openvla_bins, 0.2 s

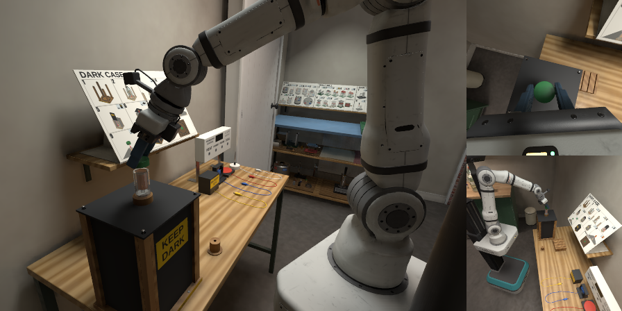R -208 5 532, -54 78 33, 10 -33 94, 39. Base. Camera 586, 4 -94 -34

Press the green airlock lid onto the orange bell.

128 128 128 128 128 128 62 128 128 128
